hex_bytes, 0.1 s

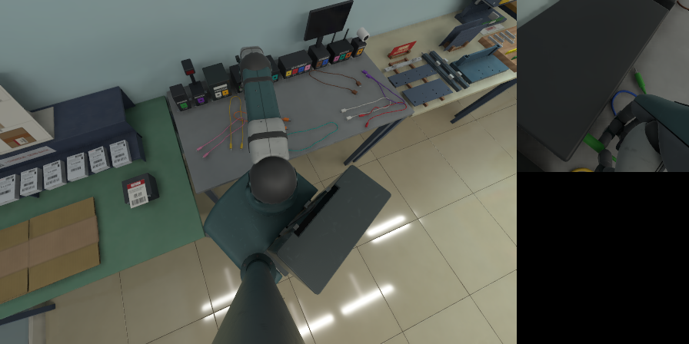R -88 875 823, -60 80 -2, 75 57 33, 0, tips 12 38 105, 19 54 110, 7 45 63. Base. Head -46 69. Camera 903, 0 93 36, 100 0 0

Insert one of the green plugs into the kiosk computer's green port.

800800800800800800FE67F27998297E7880833800800833800800800800800
